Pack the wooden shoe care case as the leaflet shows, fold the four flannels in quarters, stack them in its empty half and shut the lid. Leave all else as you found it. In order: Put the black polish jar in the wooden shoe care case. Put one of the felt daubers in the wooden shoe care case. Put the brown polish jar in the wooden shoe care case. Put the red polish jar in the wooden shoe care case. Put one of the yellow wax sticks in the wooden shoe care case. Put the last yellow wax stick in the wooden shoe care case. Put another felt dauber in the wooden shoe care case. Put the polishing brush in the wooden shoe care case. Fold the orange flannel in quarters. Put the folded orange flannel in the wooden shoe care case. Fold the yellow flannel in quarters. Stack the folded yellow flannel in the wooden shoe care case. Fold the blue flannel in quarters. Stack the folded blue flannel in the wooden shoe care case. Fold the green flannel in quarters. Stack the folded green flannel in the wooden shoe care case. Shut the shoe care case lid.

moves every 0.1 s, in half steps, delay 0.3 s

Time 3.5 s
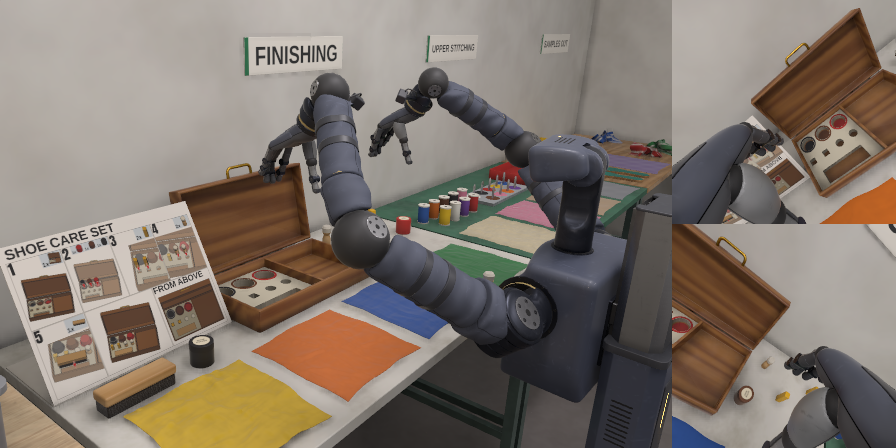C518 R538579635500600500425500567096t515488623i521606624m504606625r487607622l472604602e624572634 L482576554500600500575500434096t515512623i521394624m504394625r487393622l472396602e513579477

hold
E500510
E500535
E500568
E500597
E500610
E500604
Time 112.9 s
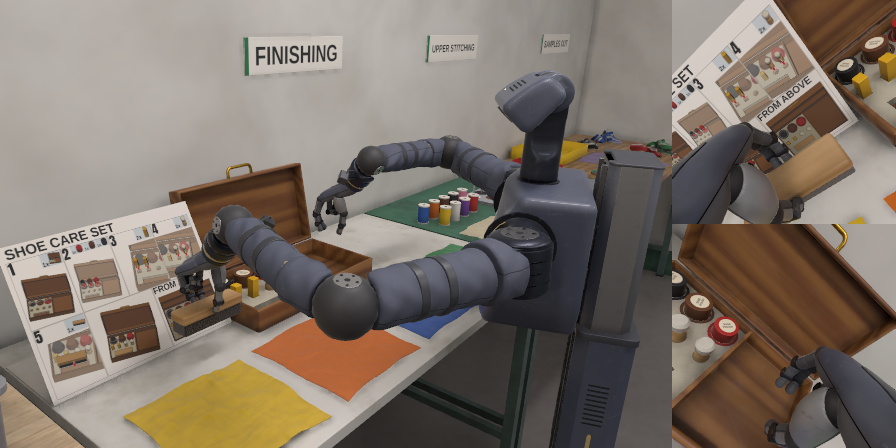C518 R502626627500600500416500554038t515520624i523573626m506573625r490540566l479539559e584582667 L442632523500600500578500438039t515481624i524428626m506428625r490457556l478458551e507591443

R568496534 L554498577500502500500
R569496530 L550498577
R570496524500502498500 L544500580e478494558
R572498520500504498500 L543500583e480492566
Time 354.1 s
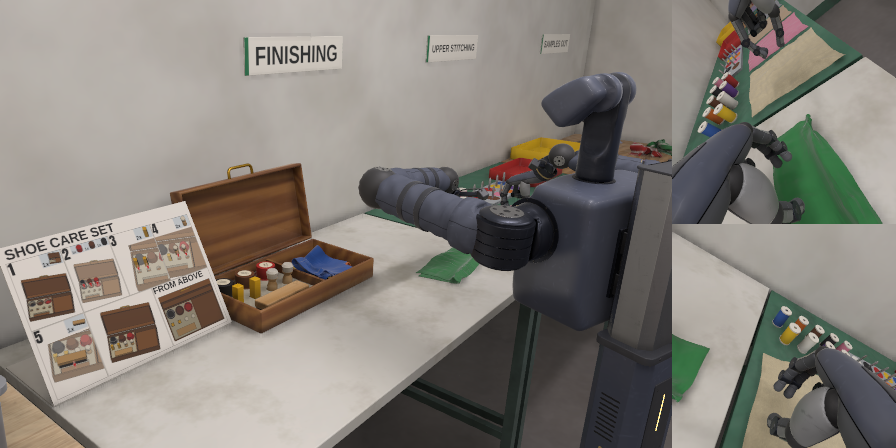C518 R641631696488599501438492578024t515527624i524567625m506567625r490540566l478539559e731591636 L592643657501600500448500415044t515483624i524424626m506423626r490460566l479461560e527585576

L499502499
L497508497
L496516499
L494528497500502500500
L494536497
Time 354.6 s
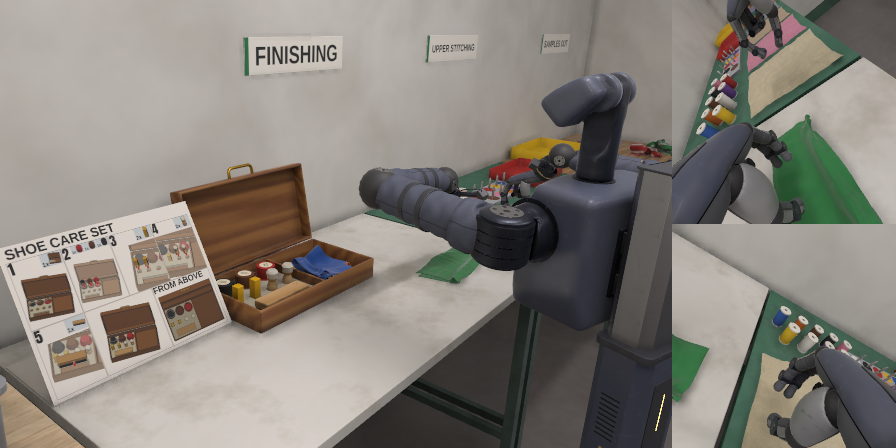C518 R641631696488599501438492578024t515527624i524567625m506567625r490540566l478539559e731591636 L592644657501600500447500415044t515483624i524424626m506423626r490460566l479461560e528585576

L494540497501502501500
L496538499e500512500
L499534499
L501530499
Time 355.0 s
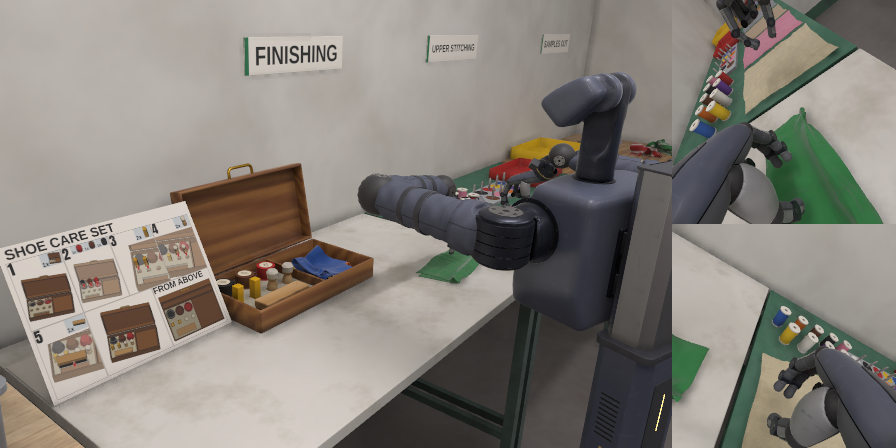C518 R641631696488599501438492578024t515527624i524567625m506567625r490540566l478539559e731591636 L591650657501600500446500416044t515483624i524424626m506423626r490460566l479461560e527588576

L501522499
L500516500
hold
hold
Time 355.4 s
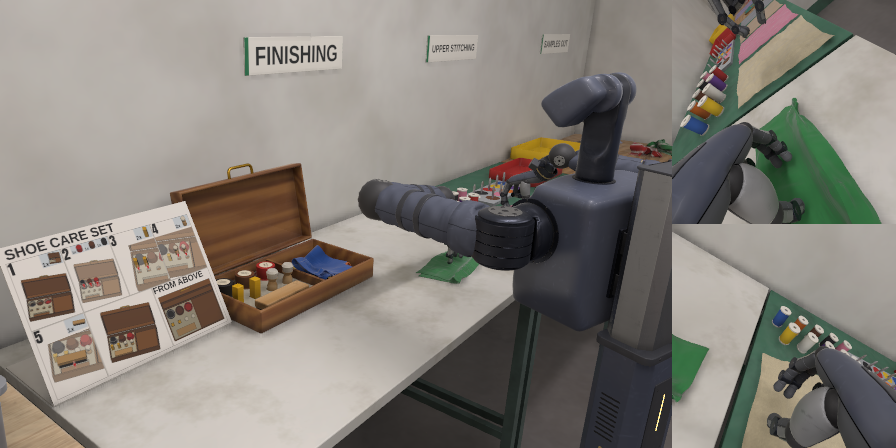C518 R641631696488599501438492578024t515527624i524567625m506567625r490540566l478539559e731591636 L591657657500600501446501416044t515483624i524424626m506423626r490460566l479461560e527592576

hold
L499502499
L499508499
L500510500
L500508500
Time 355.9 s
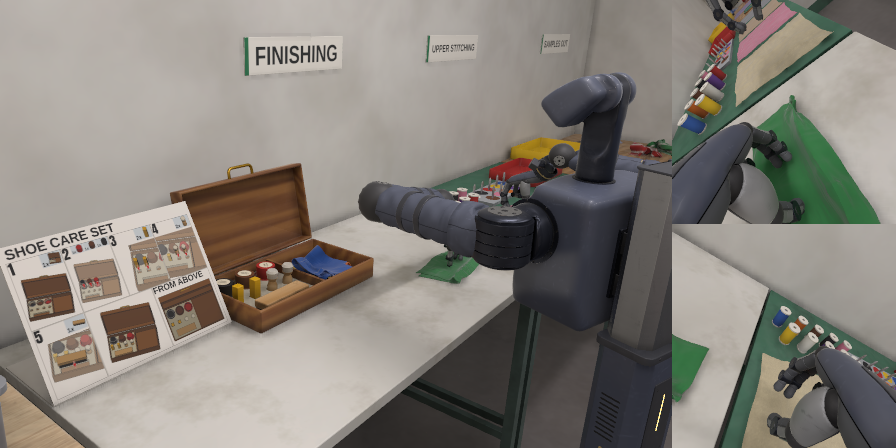C518 R641631696488599501438492578024t515527624i524567625m506567625r490540566l478539559e731591636 L591659657500600501446501416044t515483624i524424626m506423626r490460566l479461560e528593576

L500504500
L500506500
L500508500
hold
Lt500499500
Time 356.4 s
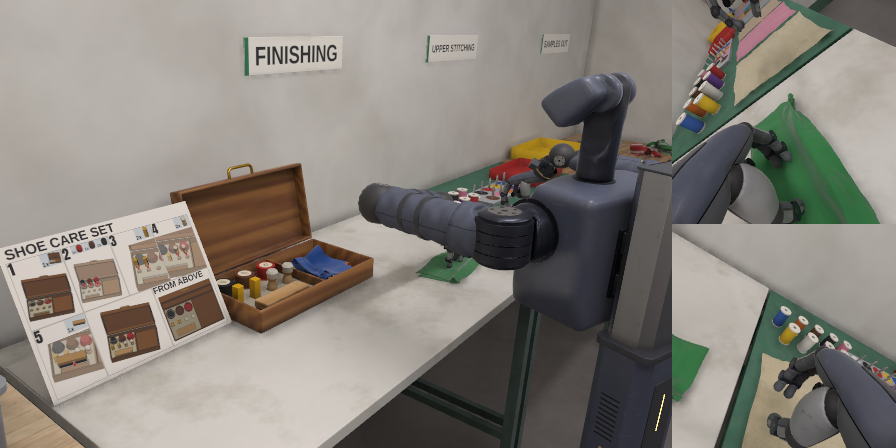C518 R641631696488599501438492578024t515527624i524567625m506567625r490540566l478539559e731591636 L591660657500600501446501416045t515483624i524424626m506424625r490460566l479461560e528594576

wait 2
Lm501499500
hold
Lt501499500i500499499
Lm500499500
Lt501498500
hold
Lt500495500i500503501m500504500
hold
Li500504500m500505500
Lt500496500i500505500m500505500
Lt500496500i500505500
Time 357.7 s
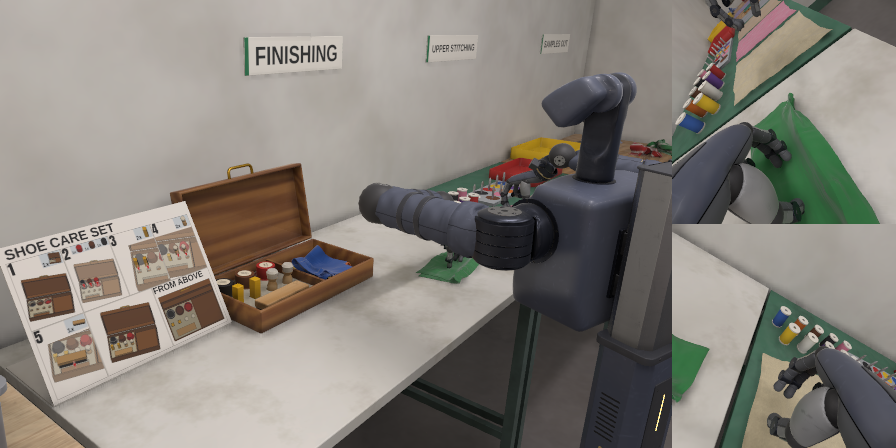C518 R641631696488599501438492578024t515527624i524567625m506567625r490540566l478539559e731591636 L591660657500600501446501416044t515483624i524424625m507424625r490460566l479461560e528594577

Li500504500m500504500
Lt501495500i500505500m500505500
L499510499t501495500i500505500
Lt501495500i500505500m500505500
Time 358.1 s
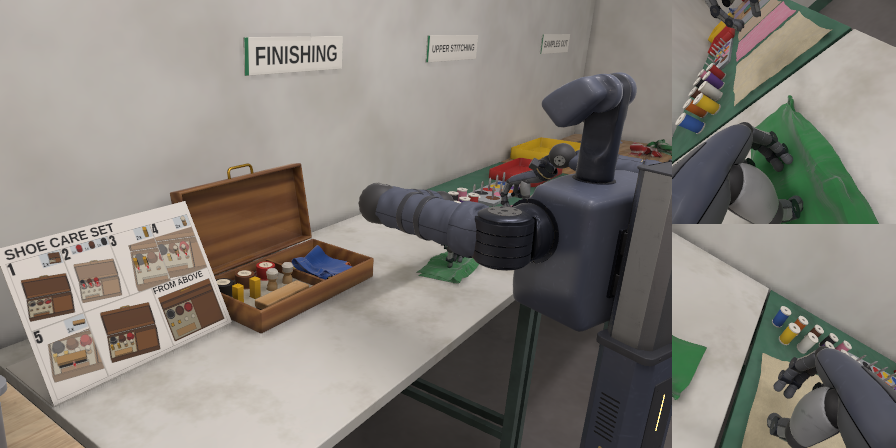C518 R641631696488599501438492578024t515527624i524567625m506567625r490540566l478539559e731591636 L591660657500600501446501416035t514480624i524429625m507430625r490460566l479461560e528594577

L499508499t501495500i500505500m500505500
Lt501494500i500505500m500505500
Li500505500m500505500
Lt500494500i500505500m500505500
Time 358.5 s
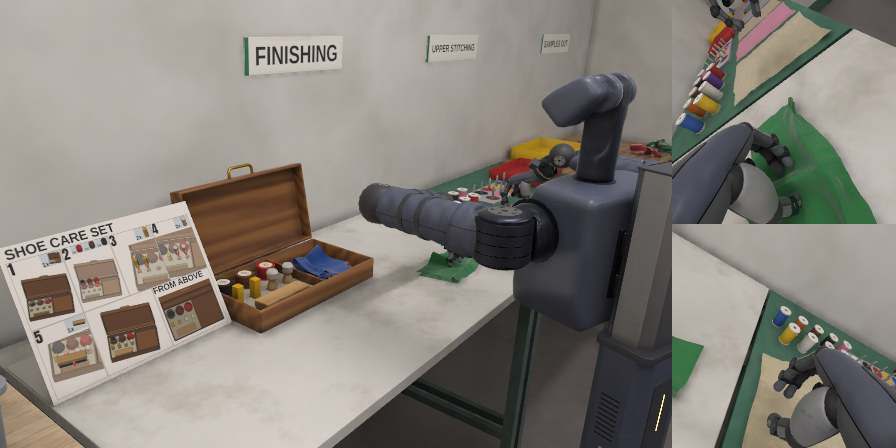C518 R641631696488599501438492578024t515527624i524567625m506567625r490540566l478539559e731591636 L591660657500600501446501416027t514477625i524434625m507435625r490460566l479461560e528594576

Lt500494500i500505500m500505500
L499510501t500494500i500505500m500505500
Lt500494500i500506500m500505500
Lt500493500i500506500m500505500
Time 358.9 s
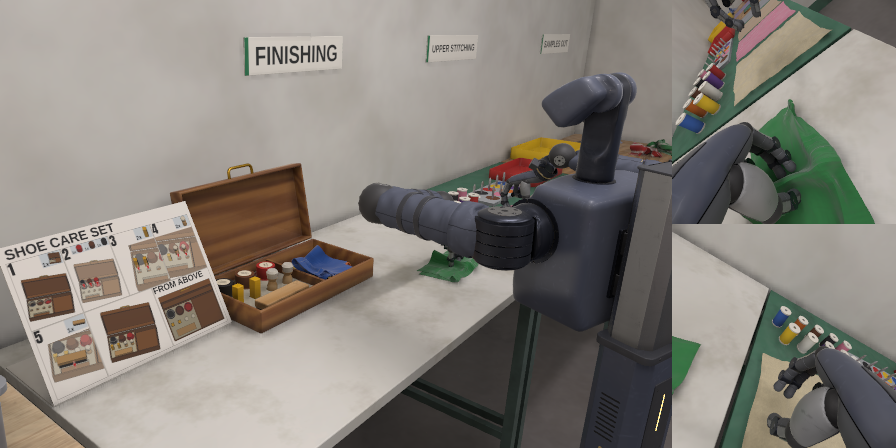C518 R641631696488599501438492578024t515527624i524567625m506567625r490540566l478539559e731591636 L591660657500600501446501416016t515472625i524440626m507441625r490460566l479461560e528594576

L499510499t500493500i500506500m500505500
Li500507499m499506500
L499510499t501490497i499505498m499505498
L499510499t503474490i496513495m498512493r500500497l500500498
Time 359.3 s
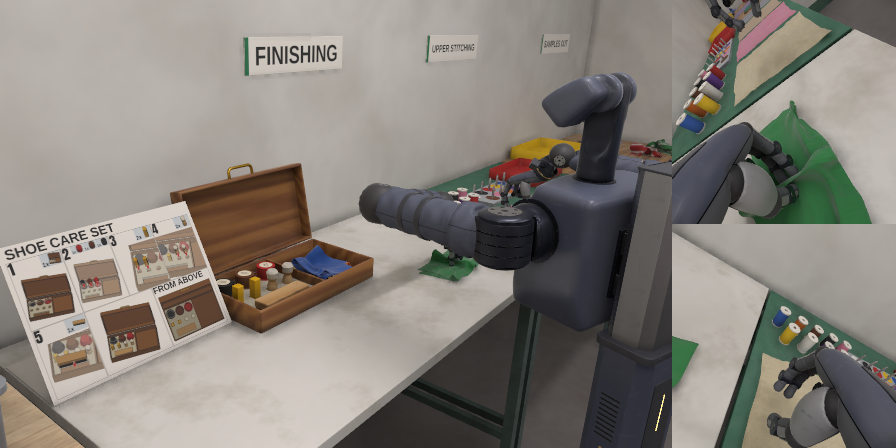C518 R641631696488599501438492578024t515527624i524567625m506567625r490540566l478539559e731591636 L591660657500600501446501416005t514466625i524446626m507447626r490460566l479461560e528594577

Lt505461482i494517492m498519489l501500497
Lt506457478i493519491m498521488r500500497
L497508500m499520488r500500497l501499497
Lr500500497
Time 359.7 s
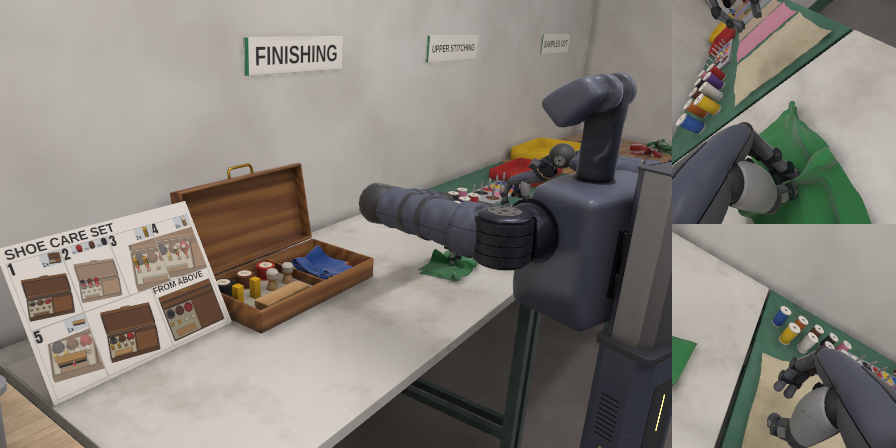C518 R641631696488599501438492578024t515527624i524567625m506567625r490540566l478539559e731591636 L591660657500600501446501416001t514466626i524451625m506449626r490460566l478461559e528594576

Lt506457478r500500497l500500498
Lr500500497l500500498
Ll500499498
Lr500499497l500499498
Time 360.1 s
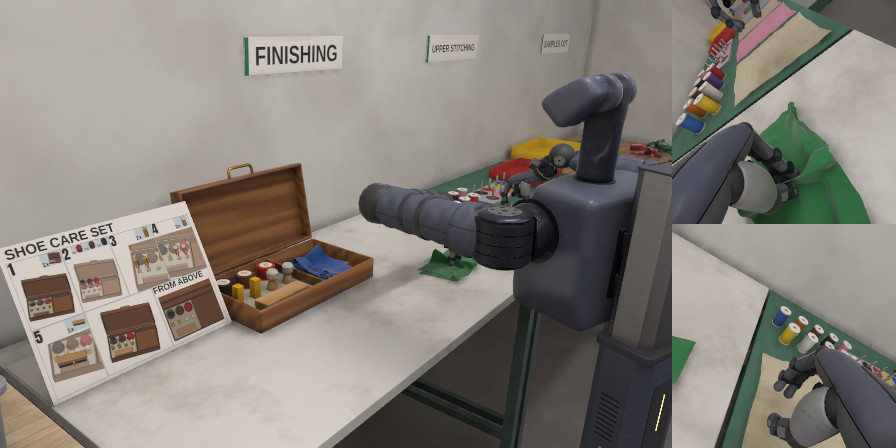C518 R641631696488599501438492578024t515527624i524567625m506567625r490540566l478539559e731591636 L591660657500600501446501416000t514465625i524451625m506449626r490460561l479460555e528594576

Ll500499498
hold
Lr499499499l500499499
hold
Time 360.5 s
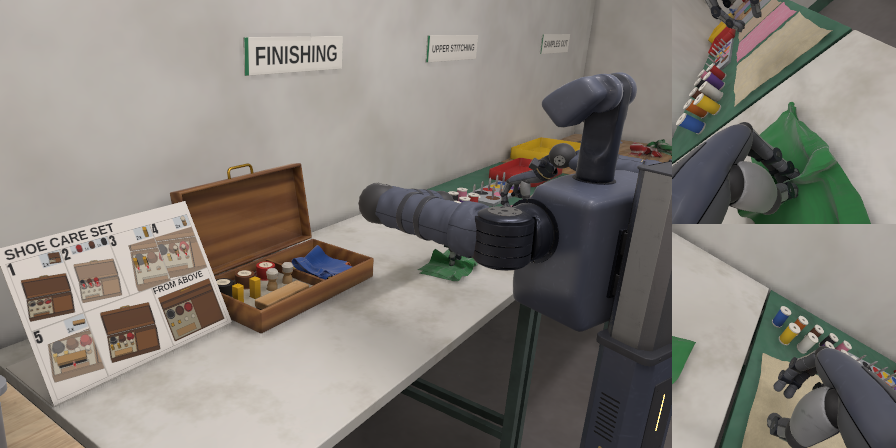C518 R641631696488599501438492578024t515527624i524567625m506567625r490540566l478539559e731591636 L591660657500600501446501416000t514465625i524451625m506449626r490459558l479459552e528594576

Lr499499499
Lr500499499
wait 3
Lr500499500
hold
hold
L499498501
L497494500
L499486499
L499476499
L500468500
